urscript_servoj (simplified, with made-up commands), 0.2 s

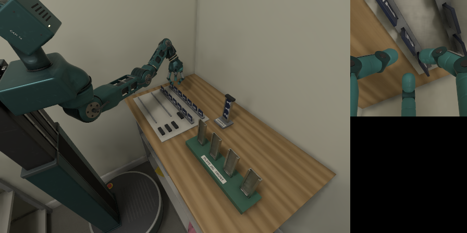R joints -34 74 40 -38 -108 -102, 606 296 947, -1 9 -100, -55 83 8, 32, tips 0 -24 153, 21 12 152, -21 12 152. Torso joints 533. Base. Camera 191 -587 1551, 29 66 -69, 89 -45 -5
servoj([-0.5990, 1.2918, 0.6997, -0.6552, -1.8816, -1.7837])
rq_move(200)
set_thumb([0.000, -0.024, 0.153])
set_index([0.021, 0.012, 0.152])
set_middle([-0.021, 0.012, 0.152])
set_torso([0.533])
set_base([0.000, 0.000, 0.0000])

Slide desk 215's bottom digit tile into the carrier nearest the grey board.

servoj([-0.5972, 1.2644, 0.7130, -0.6521, -1.8676, -1.7755])
rq_move(199)
set_thumb([0.000, -0.025, 0.153])
set_base([0.000, 0.000, 0.0001])
